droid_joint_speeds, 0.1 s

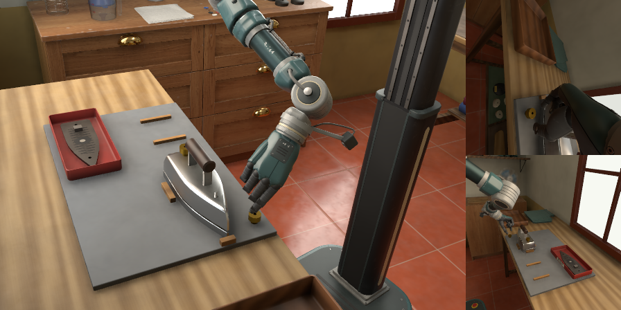R joints 53 15 -111 92 4 -70 70, 441 64 67, 21 -31 -93, 83 56 0, 21, tips 15 22 125, 15 72 125, 6 44 74, -10 40 66, -22 39 60. Torso joints 900. Base. Camera 946 622 669, -51 -66 -55, -81 59 5

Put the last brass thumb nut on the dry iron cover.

[-0.03, -0.01, -0.01, -0.06, -0.02, 0.04, 0.01, 0.78, 0.000, 0.000, 0.000, 0.000, 0.000, 0.000, 0.000, 0.000, 0.000, 0.000, 0.000, 0.000, 0.000, 0.000, 0.000, 0.000, 0.000, 0.000, 0.00]
